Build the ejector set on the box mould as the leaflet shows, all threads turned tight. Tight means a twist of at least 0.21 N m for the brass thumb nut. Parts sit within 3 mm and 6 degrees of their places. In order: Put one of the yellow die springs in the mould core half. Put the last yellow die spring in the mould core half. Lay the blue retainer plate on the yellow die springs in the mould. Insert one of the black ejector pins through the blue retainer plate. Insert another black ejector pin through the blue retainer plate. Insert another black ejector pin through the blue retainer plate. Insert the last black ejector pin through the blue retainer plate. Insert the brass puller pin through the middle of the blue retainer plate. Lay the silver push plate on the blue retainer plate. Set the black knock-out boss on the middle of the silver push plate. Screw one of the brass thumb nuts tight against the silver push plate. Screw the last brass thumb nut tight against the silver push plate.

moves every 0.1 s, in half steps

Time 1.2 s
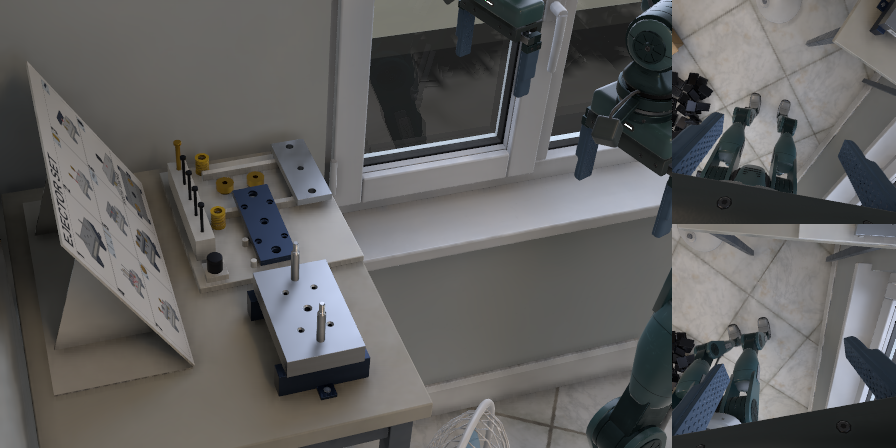C541 R560708578499600500442499582110e585672646 L588698495501600499442501582110e646655450

R500500500500500500460
R494512517500514500460 L504500502
R483530542500538500460 L509500507
R481534546500544500460 L509500509
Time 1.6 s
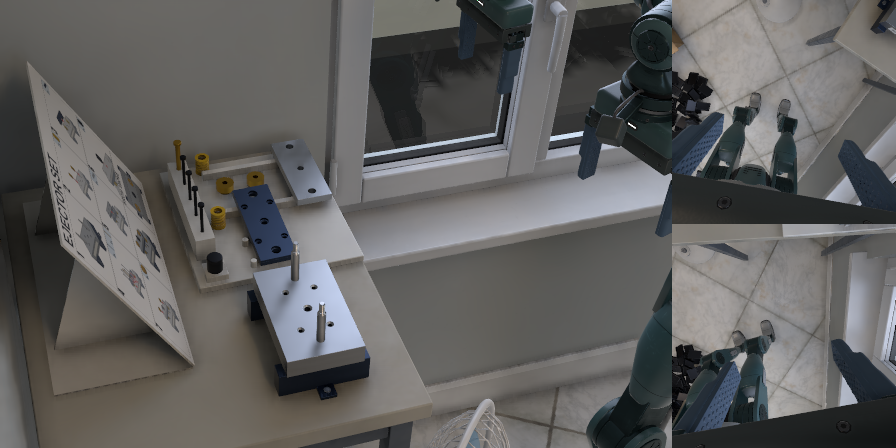C541 R558712583499600500458500591083e585681648 L589698495501600500442501582110e646655450

R486526533500530500460 L505500507
R492516521500520500460e504544502 L506500503
R492512517500518500468e511518509 L506500501
R492514519502518500500e511510507 L506500503
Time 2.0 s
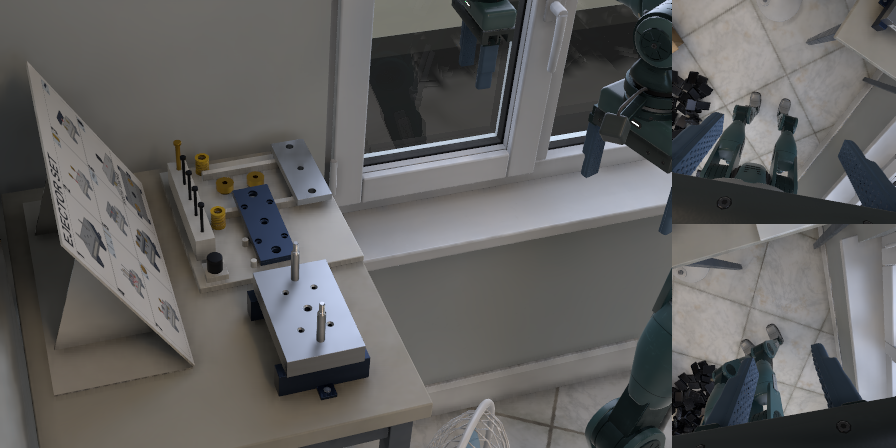C541 R556716588500600500473500596047e586693649 L590698496501600500442501582110e647655450

R492512521502518500500e511508507
R492514519500516500500e515512512 L504500502
R489520527500524500500e517518510 L506500503
R481532546500542500500e529532515 L509498507
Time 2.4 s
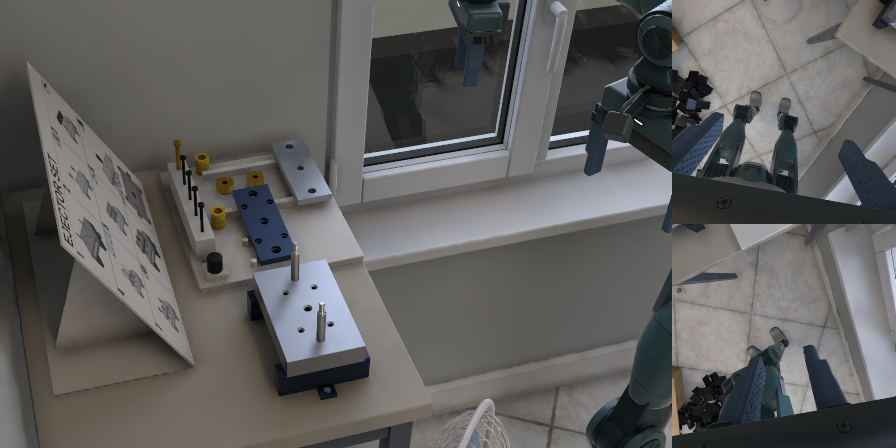C541 R553719594499600500490500600037e589696651 L591698497501600500442501581110e647654449

R475544562500556500500e538542518 L513500509
R474548568500560498500e538538516 L515500512
R478538554500550500500e533522514 L511500507
R489520529500526500500e521508510 L506500503
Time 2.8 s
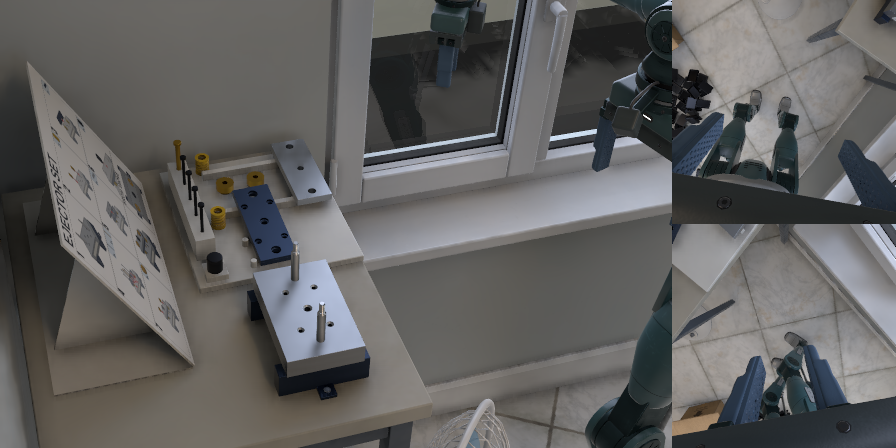C541 R548728607500600500529500596037e597703655 L594698499500600499442501581110e648654449

L502500500
hold
hold
hold
hold
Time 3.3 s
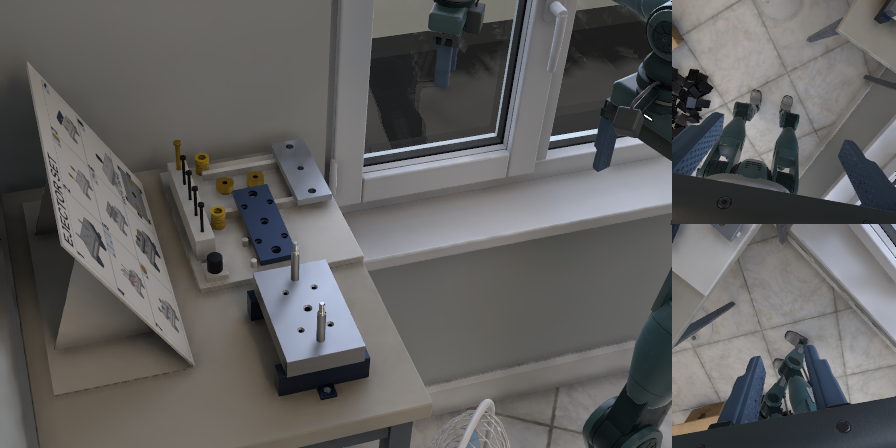C541 R548729607500600500529500596037e598703655 L594698499501600499442501582110e648654449

B502497504
B505492512
B510486523
B515480532
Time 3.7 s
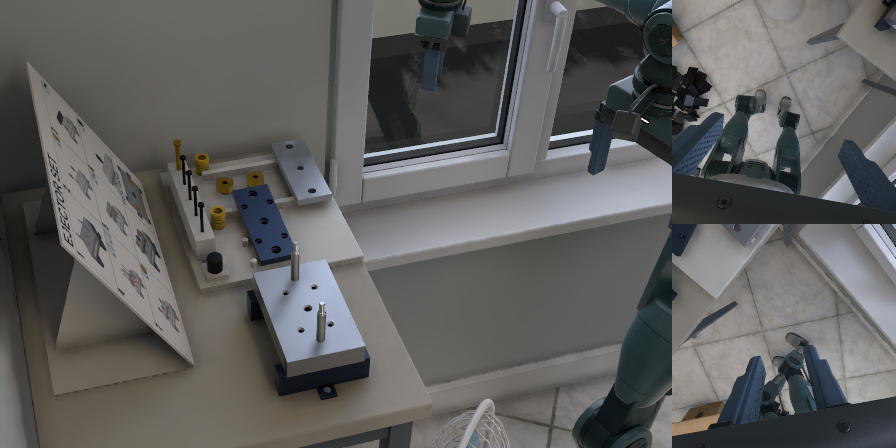C541 R541728603500600500525500597037e590703653 L592698497500600499438501579110e648654449

B519474540
B521470547
B523468551
B525467553
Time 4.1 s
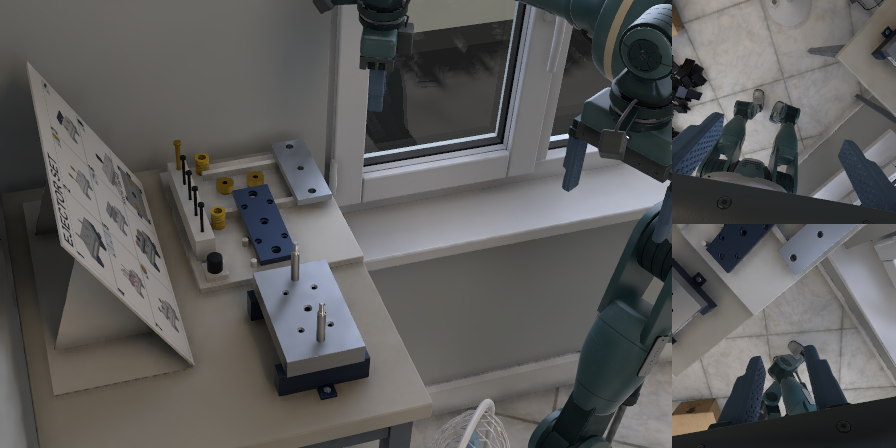C541 R519728587500600500511500599037e562703645 L584698490501600500428501569110e647654451

B525467553
B524468551
B521471546
B519475541
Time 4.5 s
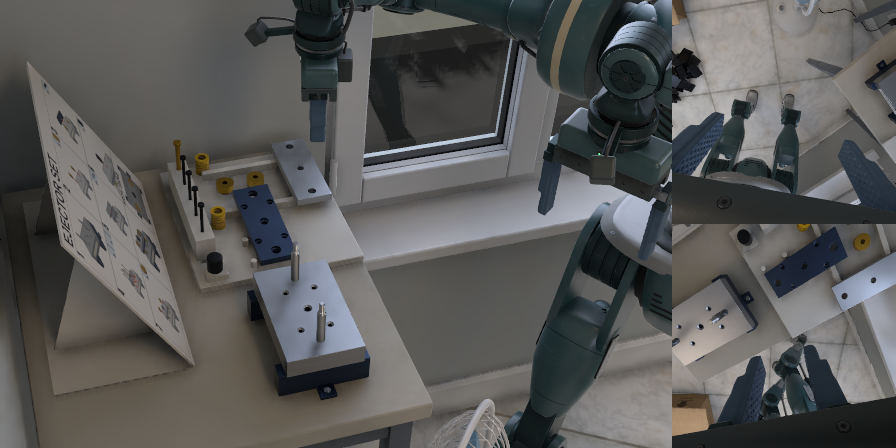C541 R499729568501600500496500600037e532703631 L578698481501600500418501558110e646654452

B515480534
B511485524
B506491513
hold
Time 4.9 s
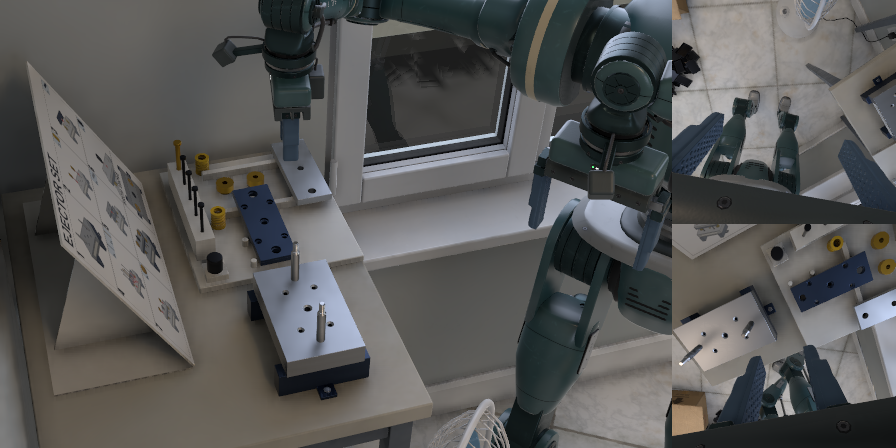C541 R491729559501600500489500599037e518703622 L575698477501600500415501552110e645654452

hold
hold
hold
hold
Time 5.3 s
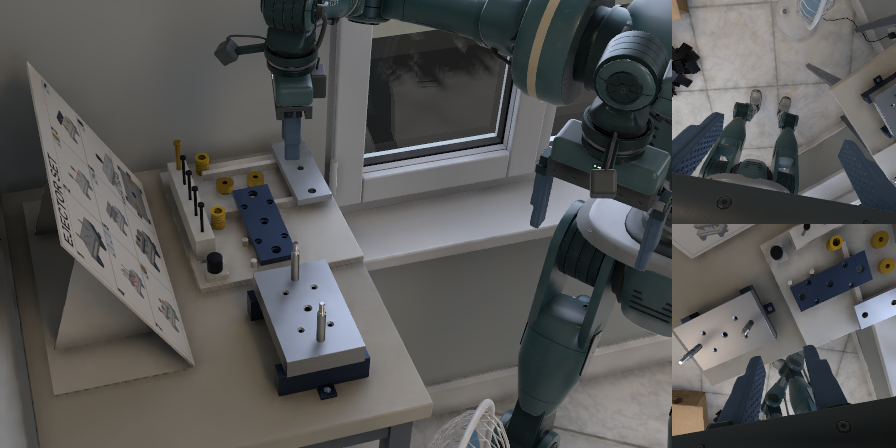C541 R492728559500600500490500599037e518703623 L576698477501600500415501552110e645654452

R489510509500528500500
R480520520500560500500
R473528527500584500500
R468532531500596500500
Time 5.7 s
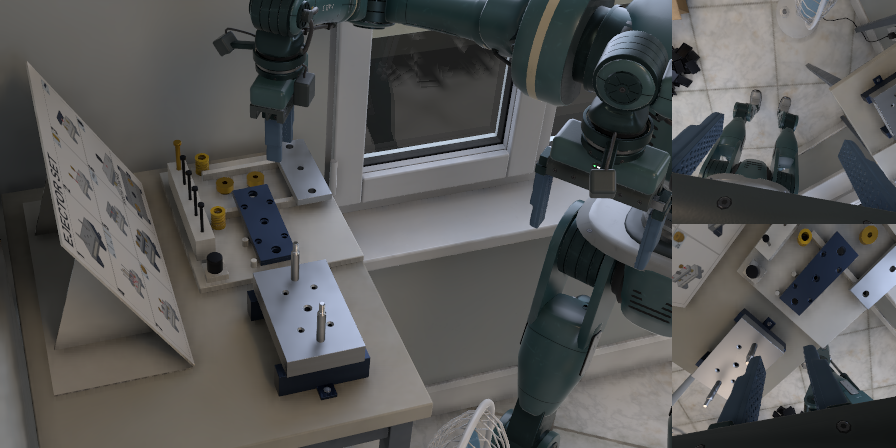C541 R487733564500600500536500593037e520706624 L576698478501600500415501552110e645654452

R466534534500600500500
R464534534502602500500e515512512
R464534532502602500500e511506509
R466534532500602500500
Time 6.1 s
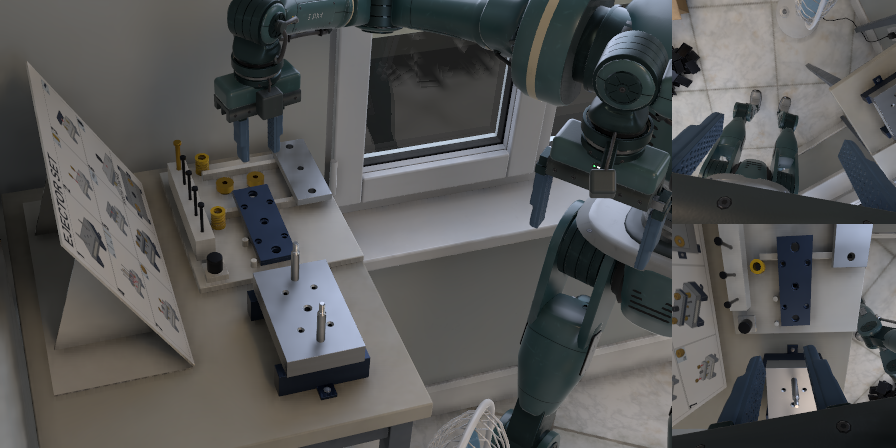C541 R479741571500600500591500542037e523709626 L576698477501600500415501552110e645653452

R466534532500602500500
R466534534500602500500
R464534534500602500500
R466534532500600500500
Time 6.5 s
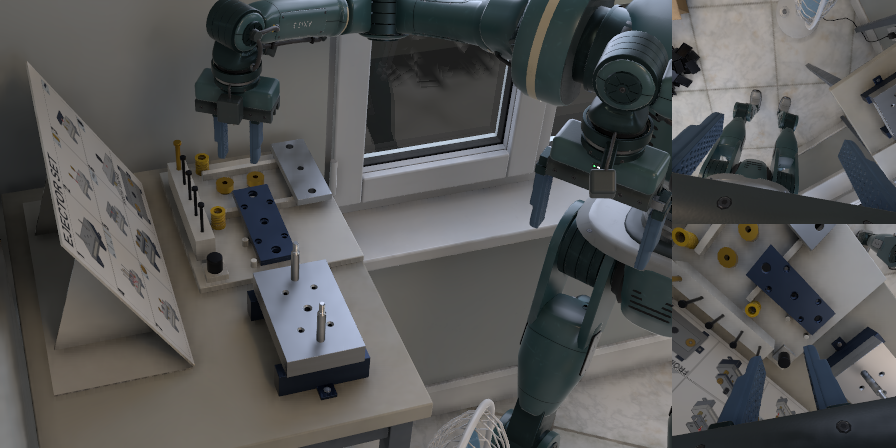C541 R472748578500600500595500467037e525713627 L576698477501600500415501552110e645654452

R466534532502600500500
R466536532502602500500
R466544531500600500500
R469558529500592500500
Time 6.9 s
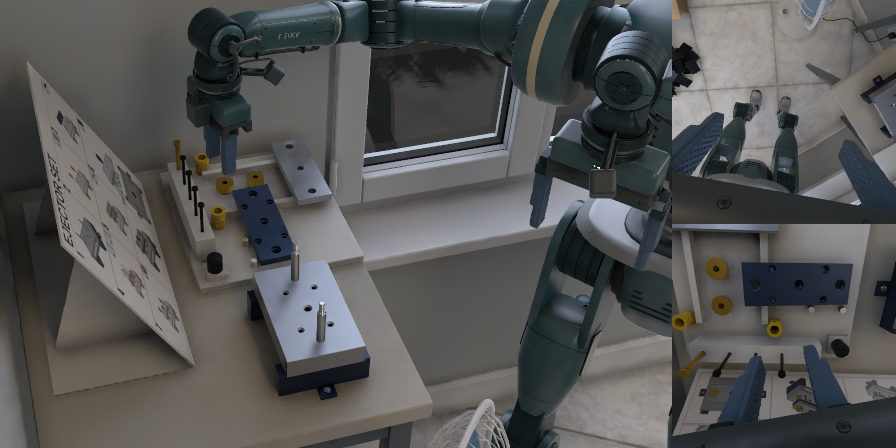C541 R465757585500600500547500412037e526716626 L576698477501600500415501552110e645654452

R480576520500558500500
R491584507500522500500
R498564500
R500536498500500502500
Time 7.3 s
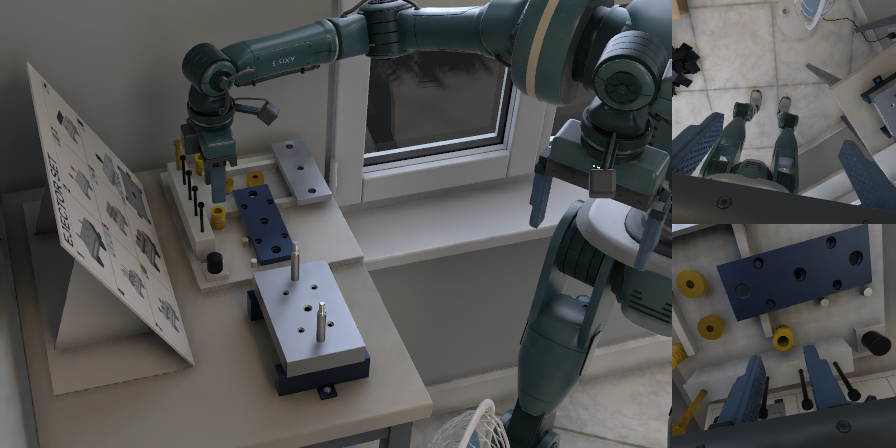C541 R463772587500600500531500405037e527720625 L576698477501600500415501552110e645654452

R502516500
hold
R500500500
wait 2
R500508500
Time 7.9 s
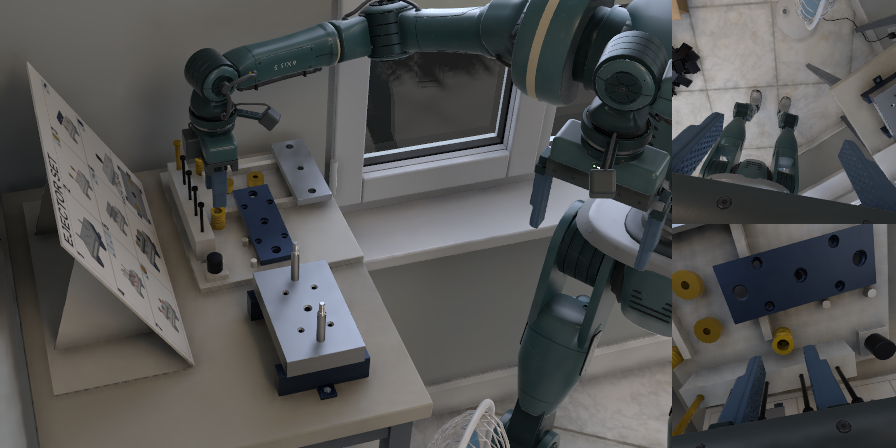C541 R463773587500600500531500405037e528720625 L576698477501600500415501552110e645654452

R502518502
R502532502
R500542500
R500540500
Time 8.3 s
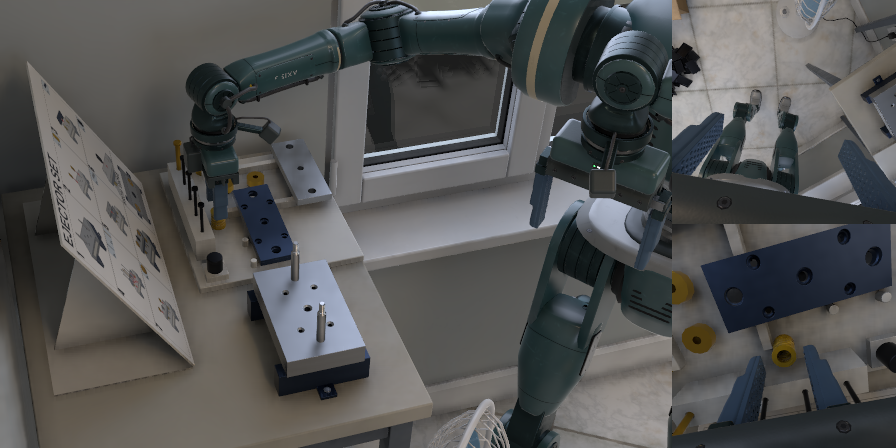C541 R463781587500600500531500405037e528722625 L576698478501600500415501552110e645654452

R500532500
R500518500
hold
hold
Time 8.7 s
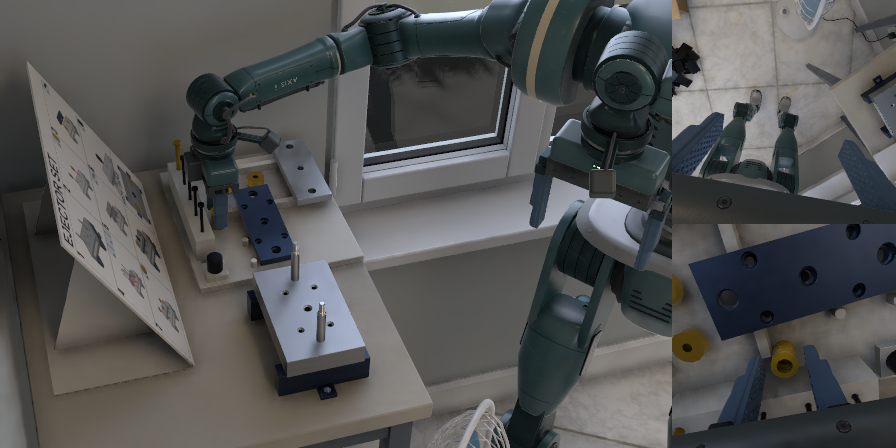C541 R463784588500600500531500405037e528723624 L576698477501600500415501552110e645654452

R500500500498500500462
hold
hold
hold
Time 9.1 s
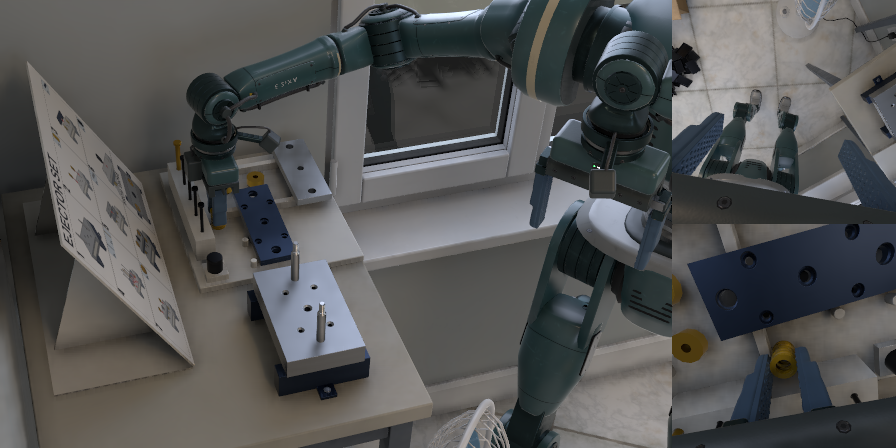C541 R463784587500600499531499405022e528723624 L576698477501600500415501552110e645654452

hold
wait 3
R500468500
R502434498502498500500
R510412485502490500500
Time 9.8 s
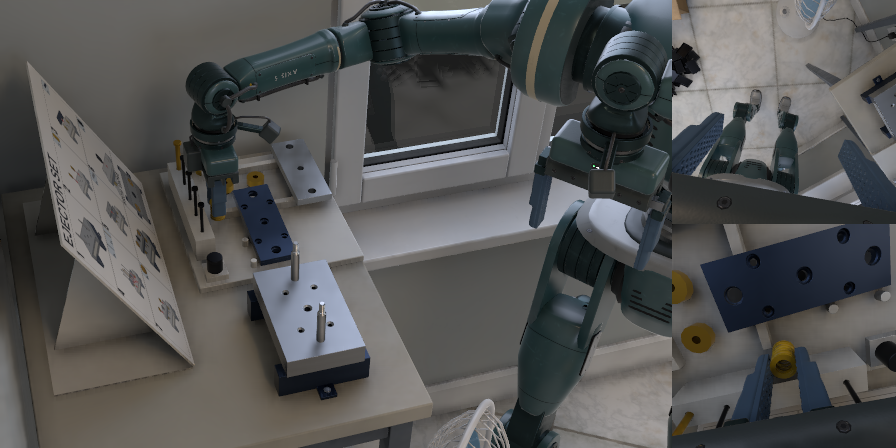C541 R463777587500600499531500405022e528721625 L576698478501600500415501552110e645654452

R518408468500480498500
R530424445500466498500
R540448428500456500500
R545462418500450500500
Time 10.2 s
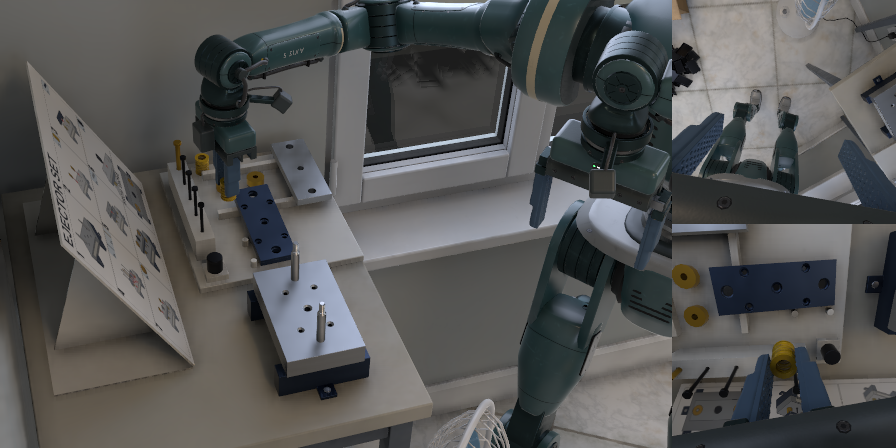C541 R469761576500600500552500415022e525716625 L576698477501600500415501552110e645654452

R548468415500448500500
R546470414498448500500
R546470414498448500500
R545470416498450498500
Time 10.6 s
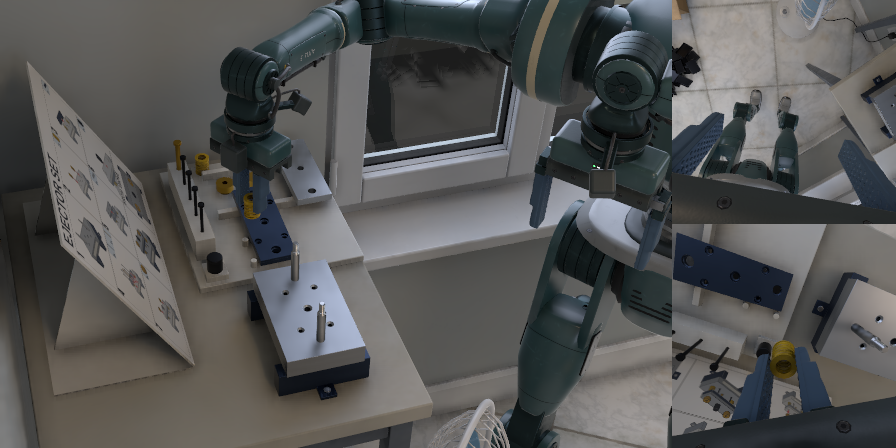C541 R479755558500600500581500441022e519710621 L576698477501600500415501552110e645654452

R545470416498450500500
R546470414498448500500
R546470414500448500500
R543468416500450500500
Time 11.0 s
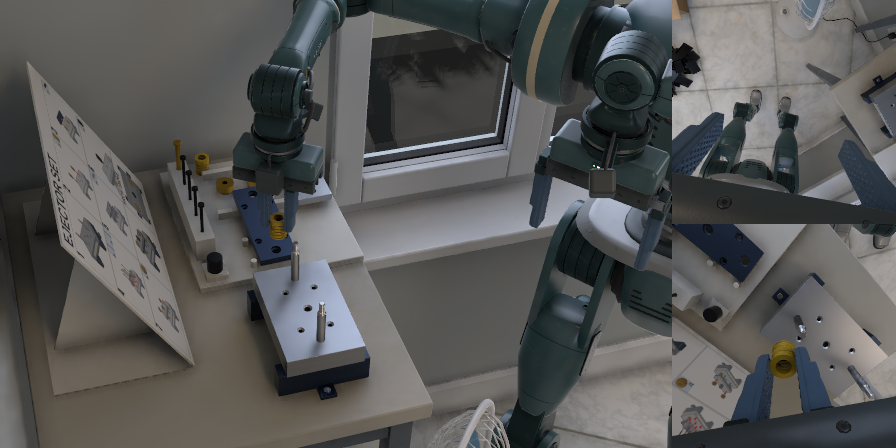C541 R489748539500600500597500477022e509691611 L576698478501600500415501552110e645654452

R543468416498450500500e474388427
R543470416498450498500e482408422
R543480416498450498500e487428416
R536508426498456500500
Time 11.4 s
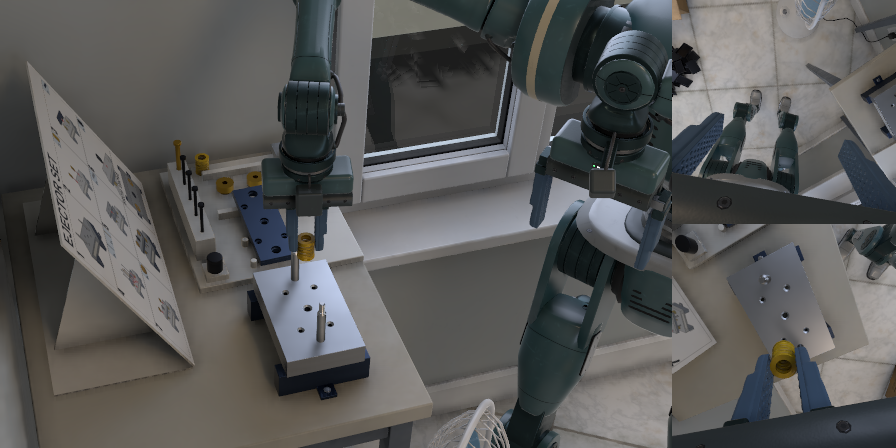C541 R499742522500600501599500515022e505669594 L576698478501600500415501552110e645653452

R529536441498466500500
R516540466496482500500
R503530488
R498514500498500500500
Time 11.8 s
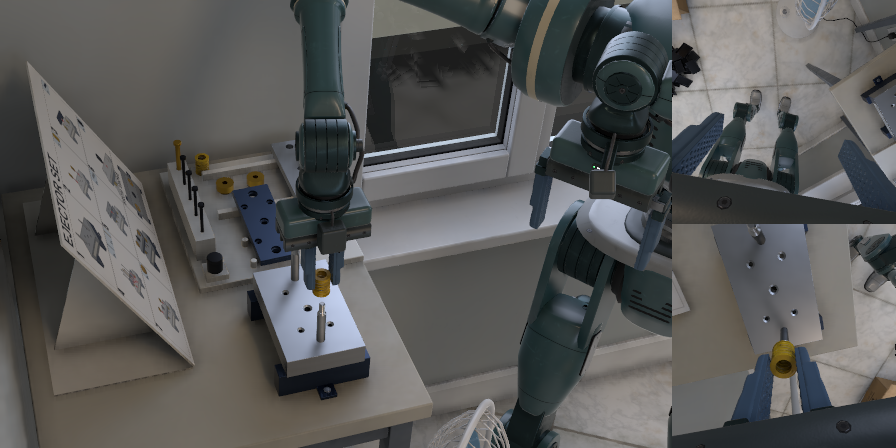C541 R503750513500600500595500530022e504666584 L576698477501600500415501552110e645653452

R498504500
hold
hold
R503508492500500502500
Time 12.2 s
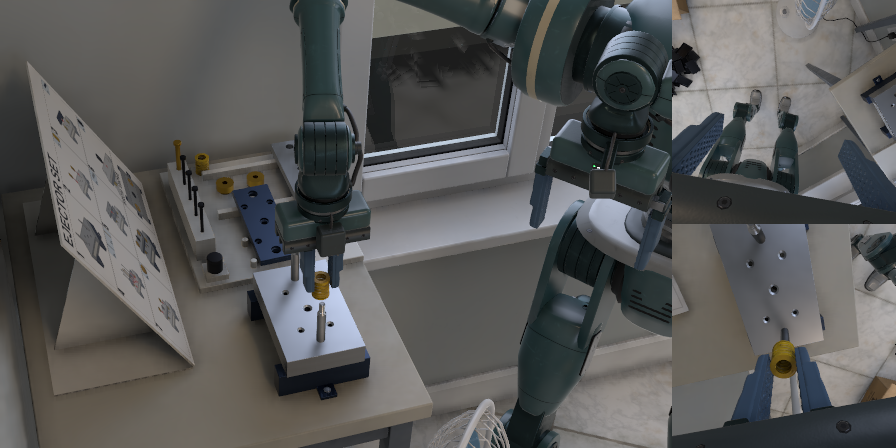C541 R503750513500600499595500530022e504666583 L576698477501600500415501552110e645654452

R504516486
R503520488
R500522496
R500524502
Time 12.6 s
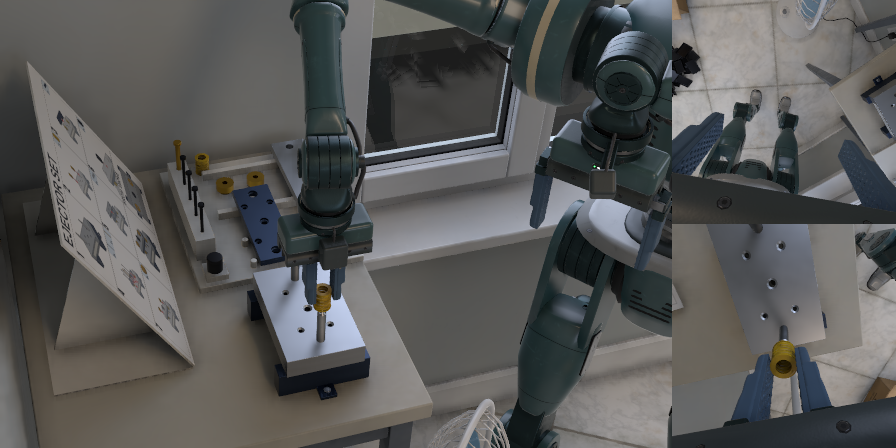C541 R504754511500600499595501530022e503667580 L576698477501600500415501552110e645654452

R500526502
R500534500
R500542500e501494472
R500544500
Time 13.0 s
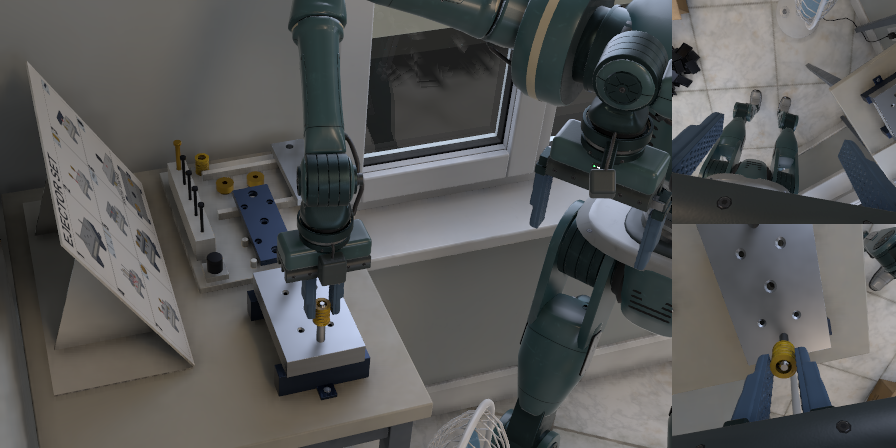C541 R504762511500600499595500530022e503667576 L576698477501600500415501552110e645654452

R498542500
R500536500e501498472
R500526500
R500512500
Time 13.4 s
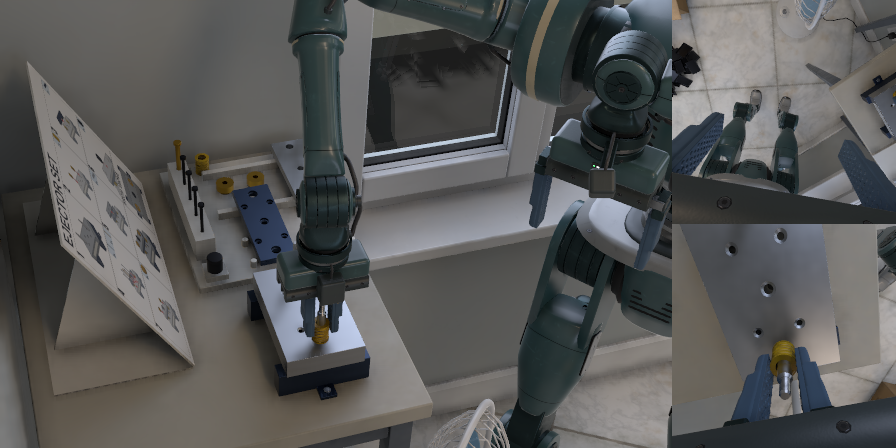C541 R504770511500600499595501531022e503667570 L576698477501600500415501552110e645654452

hold
hold
R500500500500500500513
hold
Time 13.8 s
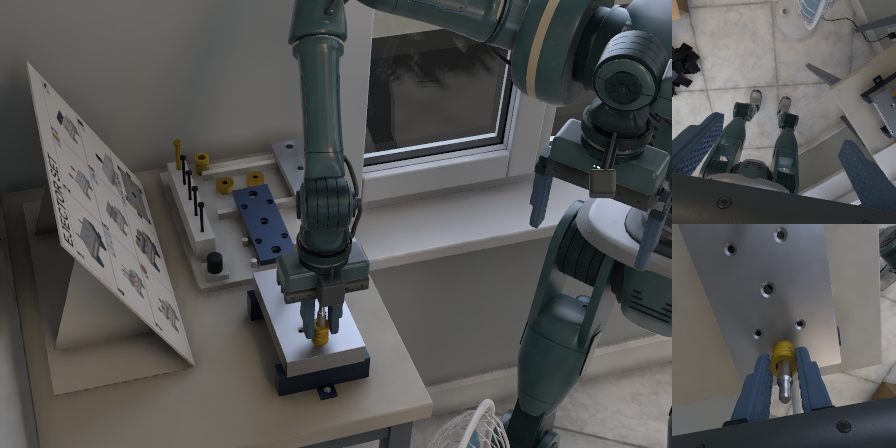C541 R504770511500600499595501531027e503667570 L576698477501600500415501552110e645654452

hold
R500500500
R500496500
R500470500
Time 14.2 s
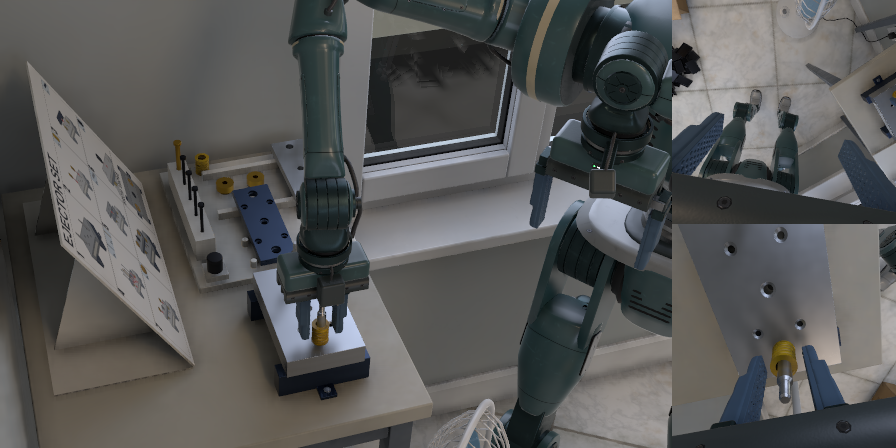C541 R504770511499600499595501531035e503667570 L576698477501600500415501552110e645654452

R500438500
R497412506
R494406517502500500500
R478440552504496502500
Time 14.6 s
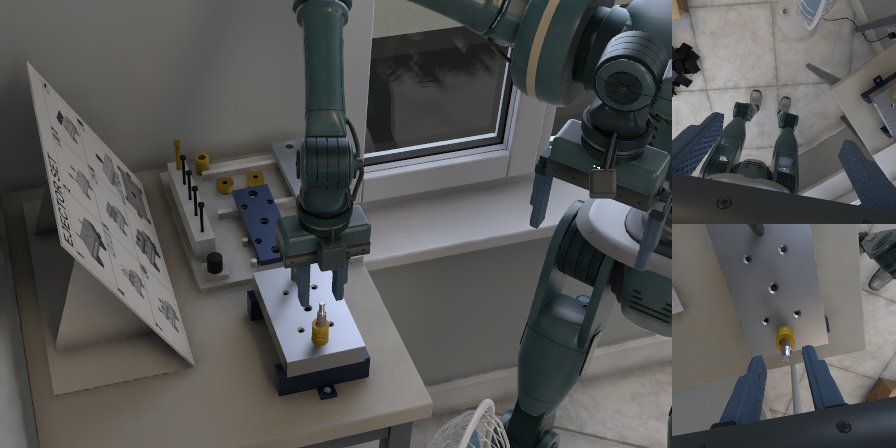C541 R503753513499600499595501530035e505661579 L576698477501600500415501552110e645654452

R463480584506494503500
R455504602506494503500
R455510600506494503500e510576606
R467510577504494502500e513582586
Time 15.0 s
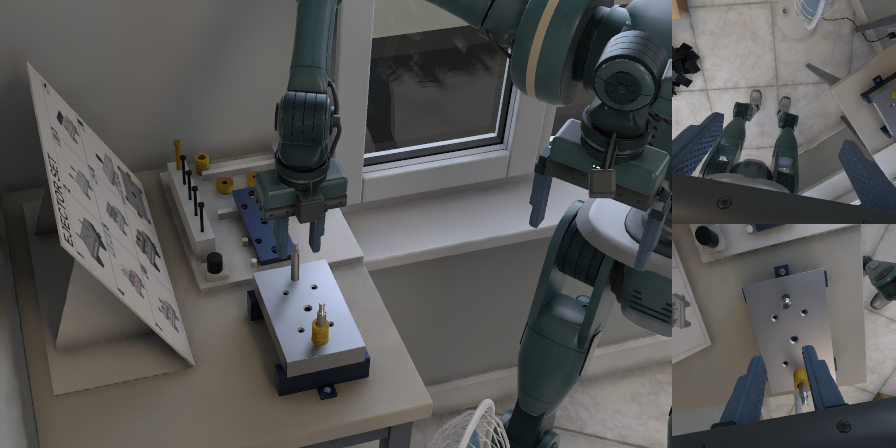C541 R494751533497600502594502534035e507671602 L576698478501600500415501552110e645654452

R478508554504496500500e514564560
R481508540504496500500e512524534
R481506540504496502500e514478520
R478504550504496502500e519440512
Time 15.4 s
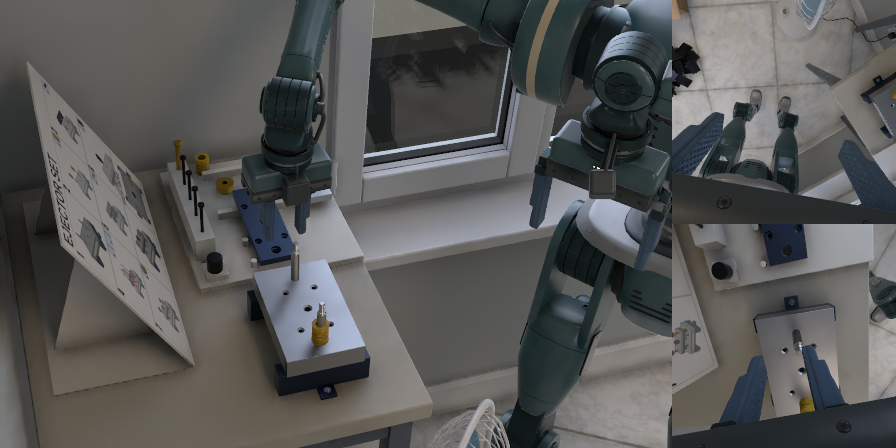C541 R489752543496600504593502537035e510677611 L576698477501600500415501552110e645654452

R470506573504496502500
R457510594506496503500
R452508603506494503500
R454510604506494503500
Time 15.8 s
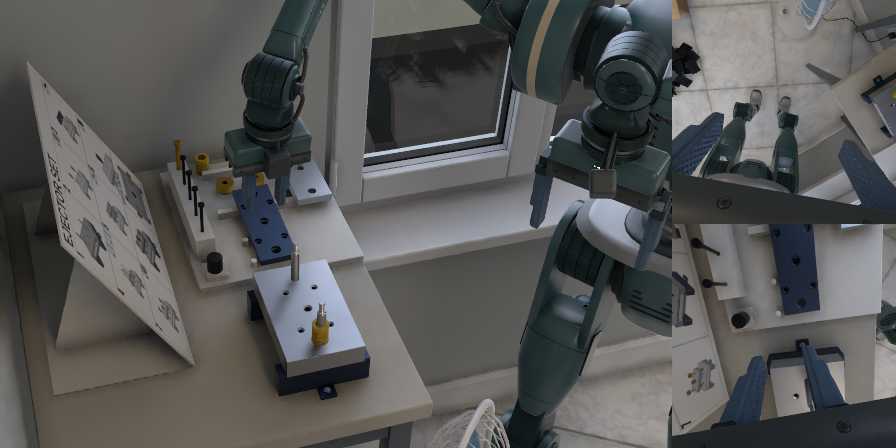C541 R481754561494600507591502541035e516662614 L576698477501600500415501552110e645654452

R454510604506494503500
R455510602506494503500
R455508602506492503500e515482508
R454510604506492503500e511490507
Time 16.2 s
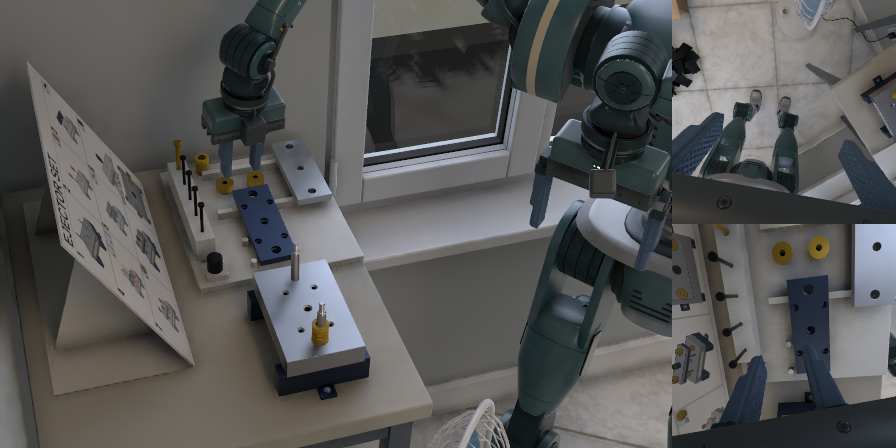C541 R471756583492599511589502546035e521656617 L576698478501600500415501552110e645653452

R454510604506494503500
R455510602506494503500
R453508601506492503500
R455512600506492503500
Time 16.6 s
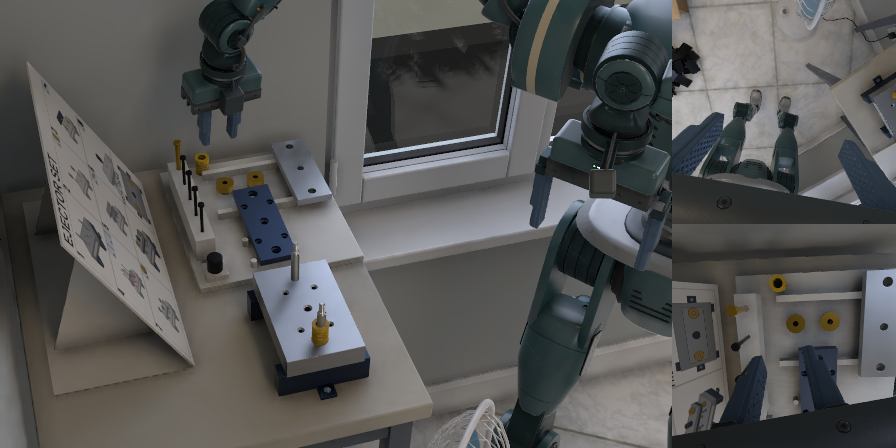C541 R461757606490598514586502550035e522658619 L576698477501600500415501552110e645654452

R457522594506494503500
R463538580506494503500
R479564548
R492578515
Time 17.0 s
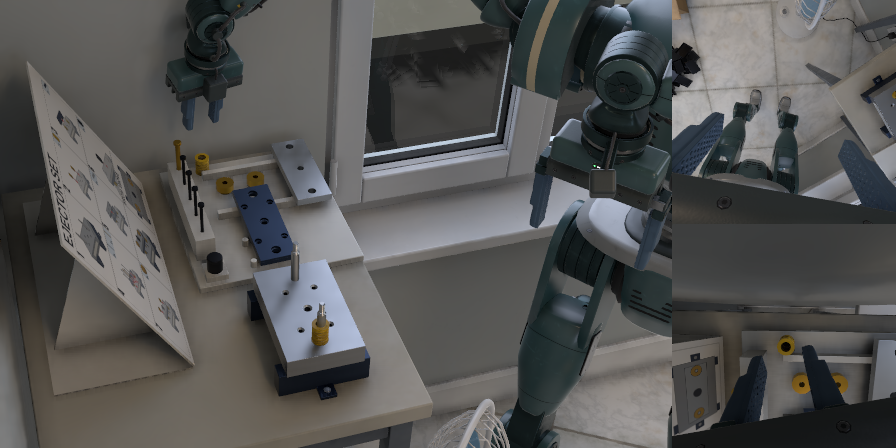C541 R453766622488598517584501554035e519667621 L576698478501600500415501552110e645654452

R498562500502500500500
R500536498
hold
hold
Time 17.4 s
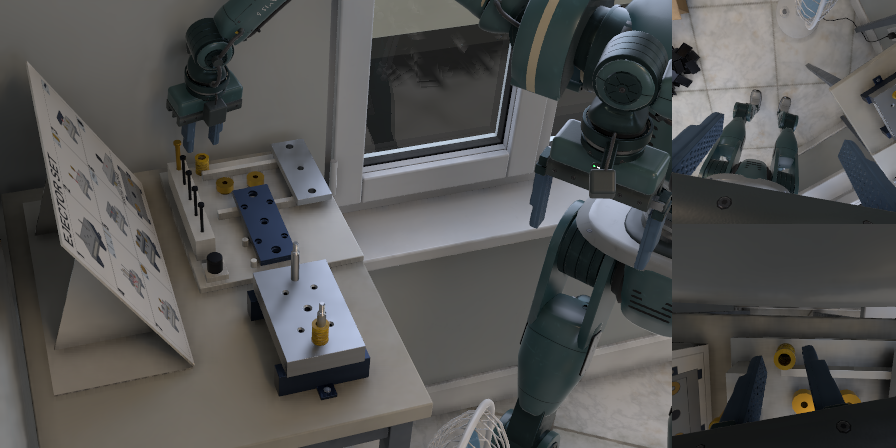C541 R453775622488598518584501554035e516672619 L576698477501600500415501552110e645654452

R500500500
hold
R500502498
R503504492
R503510488
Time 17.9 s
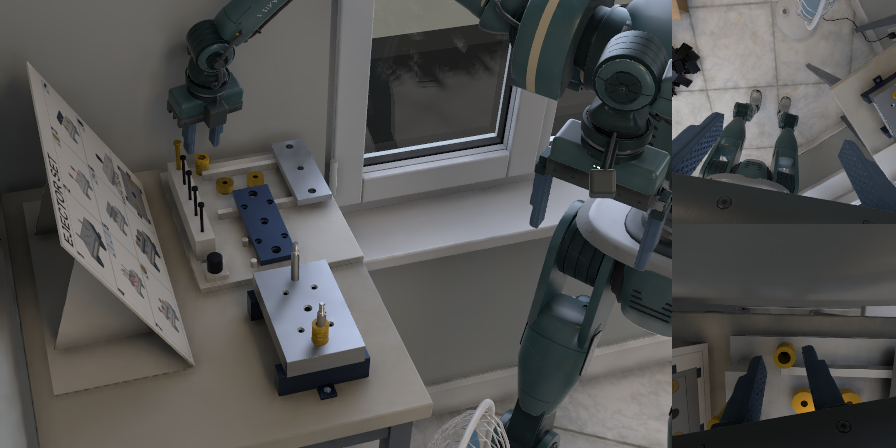C541 R453776621488598517584501554035e516672619 L576698477501600500415501552110e645654452

R501522492
R500532498
R500532500
R500522500
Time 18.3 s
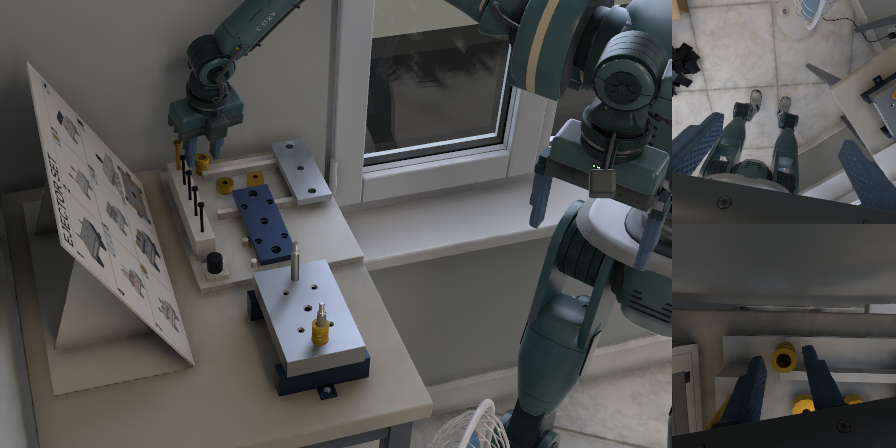C541 R454782620488598517584501554035e515676618 L576698478501600500415501552110e645654452

R500510500
hold
R500500500500500500465
hold
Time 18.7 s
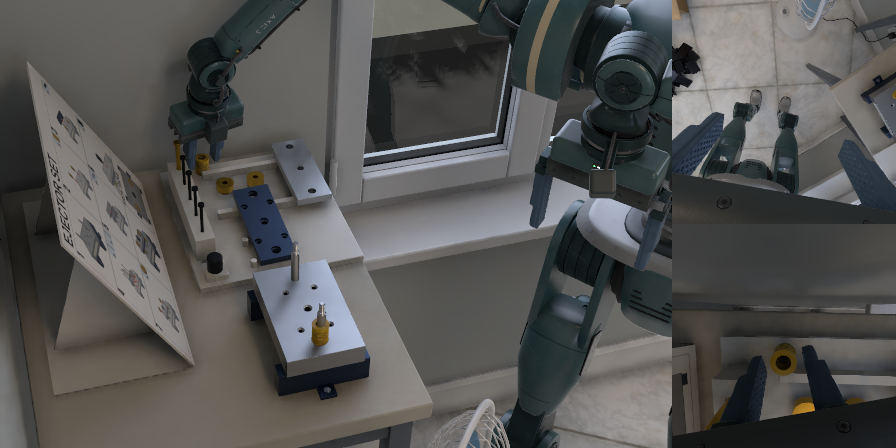C541 R453783621488598518584501554031e514677618 L576698477501600500415501552110e645654452

hold
hold
hold
hold
R500468498
